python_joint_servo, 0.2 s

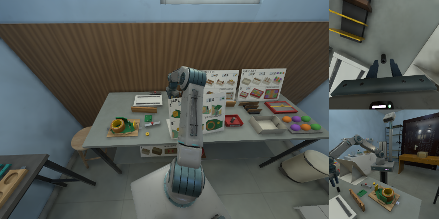R joints 35 53 20 73 -19 58 -117, 634 -253 90, 0 0 -100, -97 -25 0, 33. Torso joints 519. Base. Head -25 46. Camera -3 116 732, 63 -29 -72, -42 -91 0
arm.servo_j([0.616, 0.918, 0.353, 1.283, -0.328, 1.004, -2.036])
arm.gripper.move(0.033)
torso.move(0.519)
base.move(0.000, 0.000, 0.000)
head.move(-0.437, 0.801)

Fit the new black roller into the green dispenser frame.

arm.servo_j([0.609, 0.923, 0.350, 1.294, -0.331, 0.987, -2.026])
head.move(-0.440, 0.802)
